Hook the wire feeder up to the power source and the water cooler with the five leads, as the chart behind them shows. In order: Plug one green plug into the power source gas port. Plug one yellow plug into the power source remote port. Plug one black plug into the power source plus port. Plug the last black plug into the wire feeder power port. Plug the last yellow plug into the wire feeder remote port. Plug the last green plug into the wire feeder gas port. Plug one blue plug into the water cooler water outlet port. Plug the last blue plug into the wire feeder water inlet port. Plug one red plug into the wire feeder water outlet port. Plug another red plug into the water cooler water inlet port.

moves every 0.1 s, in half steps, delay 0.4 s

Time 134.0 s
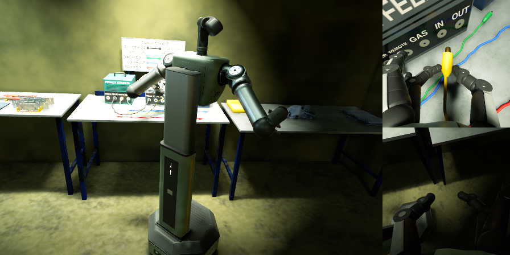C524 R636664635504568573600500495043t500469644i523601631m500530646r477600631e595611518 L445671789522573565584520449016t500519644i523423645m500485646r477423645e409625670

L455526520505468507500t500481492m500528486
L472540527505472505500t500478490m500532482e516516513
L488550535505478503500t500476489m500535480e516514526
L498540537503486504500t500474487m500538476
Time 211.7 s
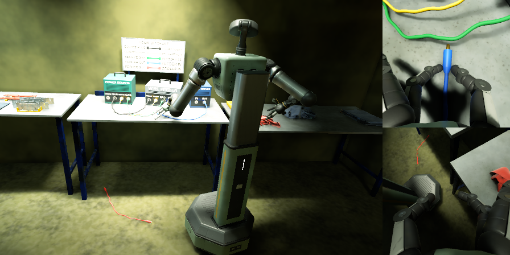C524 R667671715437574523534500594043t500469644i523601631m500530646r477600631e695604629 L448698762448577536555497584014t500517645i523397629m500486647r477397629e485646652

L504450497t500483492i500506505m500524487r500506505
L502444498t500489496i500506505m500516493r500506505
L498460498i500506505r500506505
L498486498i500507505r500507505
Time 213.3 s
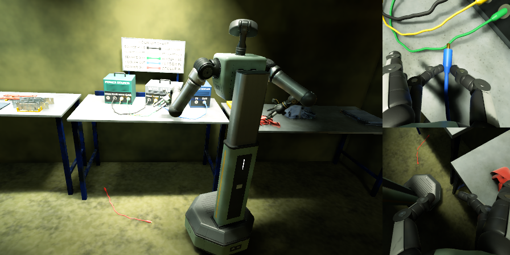C524 R666671714437574523534500594043t500469644i523601631m500530646r477600631e694604629 L452678766452577543571504570010t500516644i523413641m500489646r477415642e485646651

L510496537495536507500t500489495m500517492r500504502e514500526
L510498537493536507500r500505502
L511502539493536509500t500487495m500519491r500504502
L508506537495534509500t500489495m500516492r500503501
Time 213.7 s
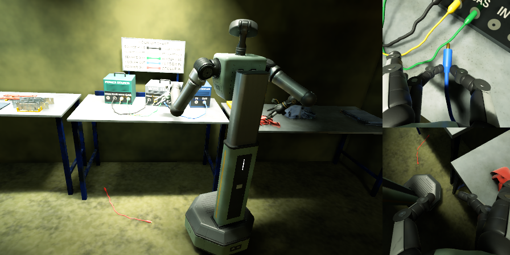C524 R666671714437574523534500594043t500469644i523601631m500530646r477600631e694604629 L454674774459576551586513549009t500516644i523413641m500489646r477416642e487646656

L508508537495536507500t500487495m500518491
L508512537493536507500t500485493m500522488
L509520539493532509500t500487494m500518491r500501500
L507532543495528507500t500484493m500522489
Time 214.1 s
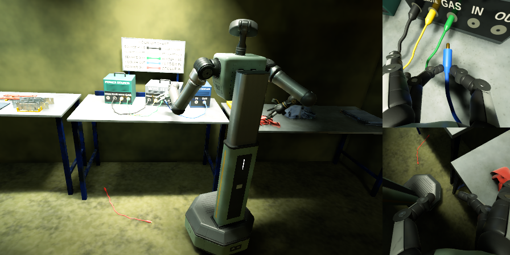C524 R666671714437574523534500594043t500469644i523601631m500530646r477600631e694604629 L457675782467576556594521527010t500516644i523413641m500489646r477421645e488645661

L503532544497522505500t500482491m500525486
L503524542498514502500t500479490m500529483r500499500
L501512530500506502500t500477488m500532480
L502504514t500475487m500535477
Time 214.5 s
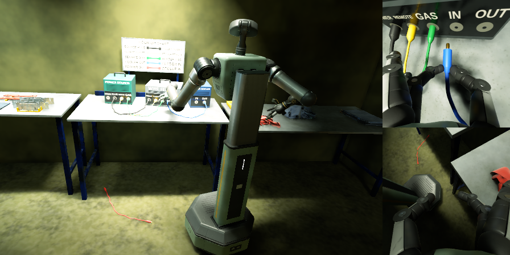C524 R666671714437574523534500594043t500469644i523601631m500530646r477600631e694604629 L459680793478577560596528499009t500516644i523413641m500489645r477423645e487641671

L500498500t500477488m500533480r500501500
Lt500483492i500501500m500525487r500503501
Lt500489496i500501501m500516493r500503501
L498500502i500501501r500501501
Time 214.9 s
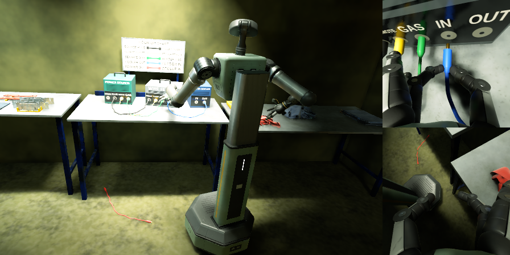C524 R666671714437574523534500594043t500469644i523601631m500530646r477600631e694604629 L459684800481578560595529492008t500515644i523413641m500489645r477422645e487638677

L498502514500502500500t500489496i500502501r500499500
L501500520i500499499
L500500514500502500500
L501498508
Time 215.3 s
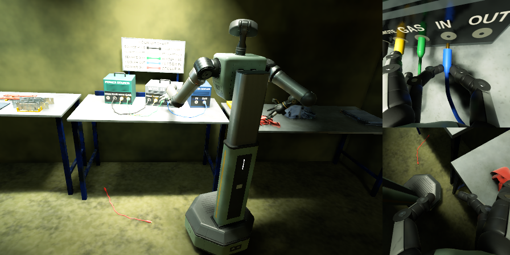C524 R666671714437574523534500594043t500469644i523601631m500530646r477600631e694604628 L459684800481577560595529493009t500515644i523414642m500489646r477424646e487638677

L501496506
L501498506i500494496
hold
Lt500486494m500520491r500499499
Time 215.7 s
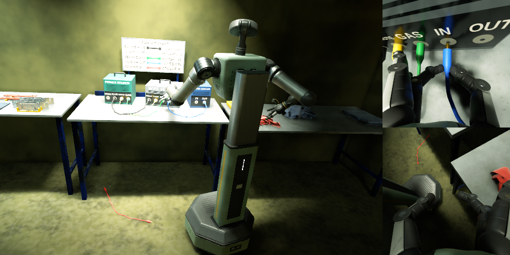C524 R666671714437574523534500594043t500469644i523601631m500530646r477600631e694604629 L460684804482577561595529491009t500516644i523418644m500489646r477424646e487635681

Lt500488495m500516493
hold
hold
L499498506
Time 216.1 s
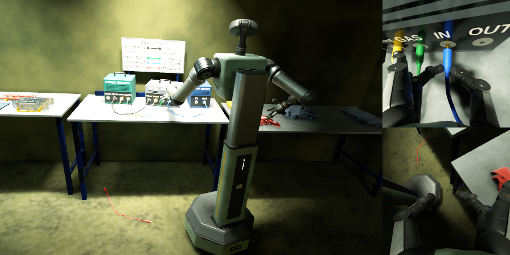C524 R666671714437574523534500594043t500469644i523601631m500530646r477600631e694604629 L460685805482577561595529491009t500516644i523417644m500489646r477423646e487635682

L499498516
L502496522t500487494m500518491
L502496522t500484493m500522489
L501496520t500482491m500526486
Lt500479490m500529484
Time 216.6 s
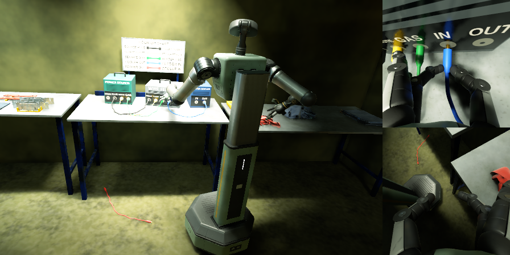C524 R666671714437574523534500594043t500469644i523601631m500530646r477600631e694604629 L460685805482578560595529491009t500516644i523417644m500489646r477423645e487634683

Lt500477488m500533479
Lt500475487m500536476
L501494508
L502496498
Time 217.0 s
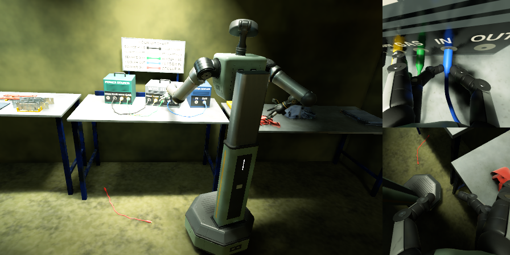C524 R666671714437574523534500594043t500469644i523601631m500530646r477600631e694604629 L459685808482578560595529491009t500515644i523417644m500489645r477423645e488632686

L500496490e491508483
L500498488e492506487
Lt500481491i500495497m500529483r500501501e497502492
hold
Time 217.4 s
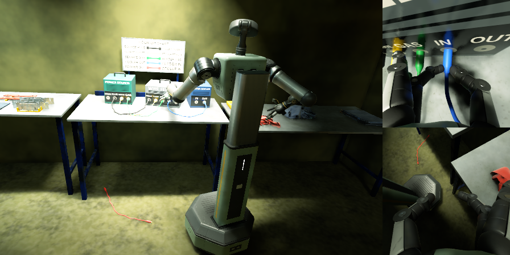C524 R666671714437574523534500594043t500469644i523601631m500530646r477600631e694604629 L460685808482578560595529491008t500515644i523417644m500490645r477423645e488633686

Lt500478489m500533480
Lt500482492m500527485r500499500
L500500500t500495498i500501500m500508496r500499500
L499506504t500507502i500499499m500490503r500495498
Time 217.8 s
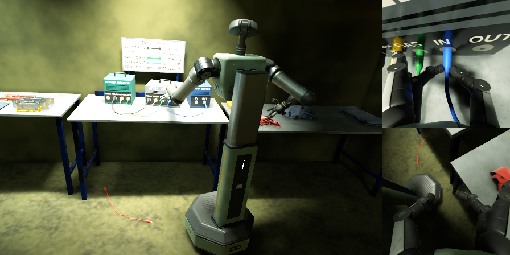C524 R666671714437574523534500594043t500469644i523601631m500530646r477600631e694604628 L460685807482577561595529491008t500515644i523416643m500489645r477423645e487633684

L499506506t500511503i500491494m500485504r500487493
Lt500516503i500490493m500484503r500483489
Lt500520503i500485489m500485502r500483489
Lt500517501i500492494m500490501r500487491
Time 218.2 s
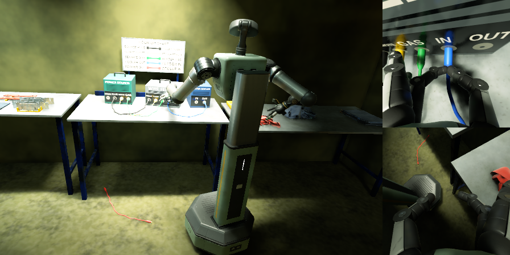C524 R667671714437574523534500594043t500469644i523601631m500530646r477600631e694604629 L460684806482577561595529491000t500510642i523416643m500496643r477422645e487633684

Lt500507500i500491493r500492494
L501494494t500499500i500494495r500496497
L508470485
L513450469r500498498
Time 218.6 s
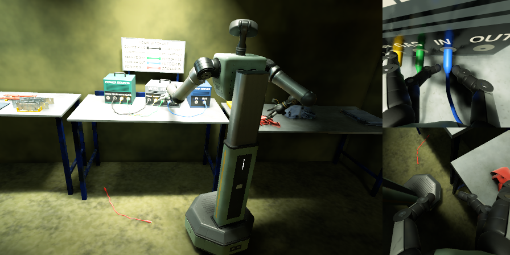C524 R666671714437574523534500594043t500469644i523601631m500530646r477600631e694604629 L460685808482577561595529491030t500526645i523405636m500479646r477404634e487633685

L516454437503502495500
L513474407505504491500
L510484391504506489500r500497497e512548417
L508484389502506489500
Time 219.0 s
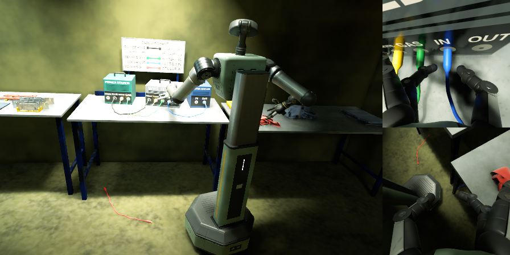C524 R666671714437574523534500594043t500469644i523601631m500530646r477600631e694604629 L461680806482577561595529491036t500528645i523398630m500475647r477399631e487635681

L508486391502504489500
L510488391502504489500
L510488389502506489500e524524437
L510488389504506489500e498512427
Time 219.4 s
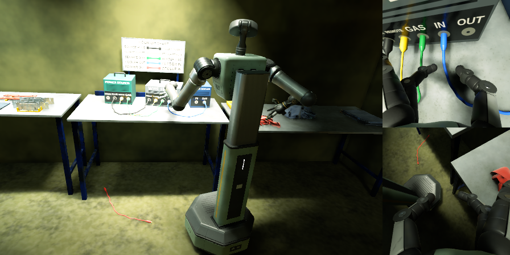C524 R667671714437574523534500594043t500469644i523601631m500530646r477600631e694604628 L464674786488576564596524489035t500527645i523398630m500475647r477399631e490645664

L510490389504506489500e464496405
L510490389502506489500e442480382
L510488389502506488500e437464369
L512488391504506487500e444450361
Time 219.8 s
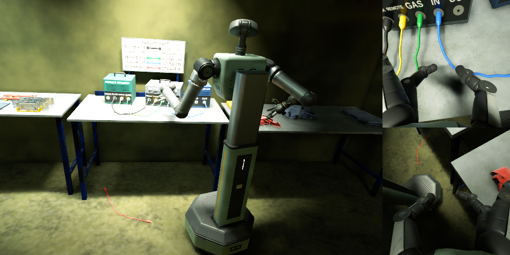C524 R666671714437574523534500594043t500469644i523601631m500530646r477600631e694604629 L466671762495575566597518487035t500527645i523398630m500475647r477399631e494651649

L514488390504506487500e463444362
L514488390504506489500e482438369
L512486392504506489500e511450383
L511486395504506489500
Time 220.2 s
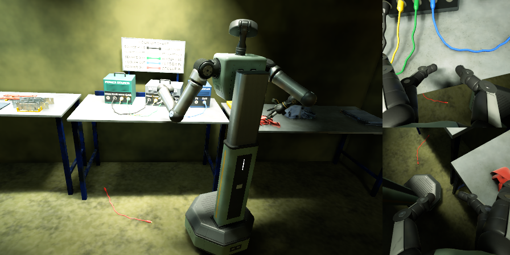C524 R666671714437574523534500594043t500469644i523601631m500530646r477600631e694604629 L468669739502573568598512484035t500527645i523398630m500475647r477399631e483644621

L510488393504506489500
L510488399502504489500e543448406
L506492438501502494500e520454436
L503498481e502480477
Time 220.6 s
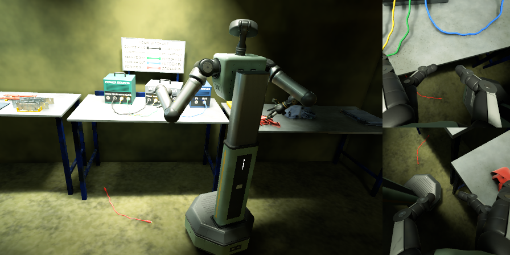C524 R666671714437574523534500594043t500469644i523601631m500530646r477600631e694604629 L471666718510571570598506481035t500527645i523398630m500475647r477399631e482635600

hold
hold
hold
hold
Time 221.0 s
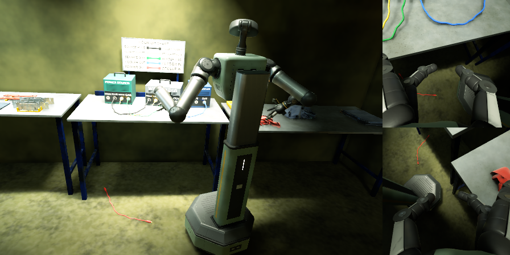C524 R667671713437574523534499594043t500469644i523601631m500530646r477600631e694604629 L473663698516568571598500478035t500527645i523398630m500475647r477399631e490626581

L500500500
L500502502
hold
hold
